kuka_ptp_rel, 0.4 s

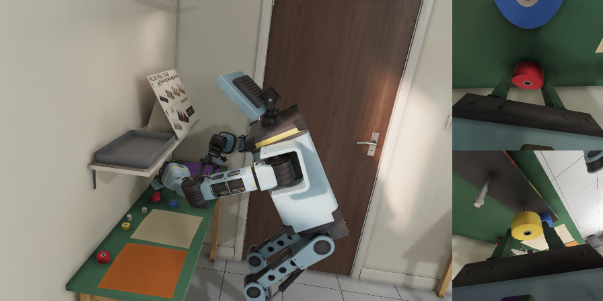R joints 72 51 -51 134 65 -80 7, 416 -145 106, 23 41 -88, -88 48 -1, 57. L joints 97 6 -82 67 49 -58 36, 651 -48 23, 46 -27 -85, 50 87 -1, 57. Torso joints 369. Base. Camera 162 1384 804, 10 -94 -33, -99 -13 9

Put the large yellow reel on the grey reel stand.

R: PTP_REL {A1 -1.19, A2 0.08, A3 -0.58, A4 -0.48, A5 -1.32, A6 1.09, A7 -0.61}
R: GRIP(52.2)
L: GRIP(52.2)
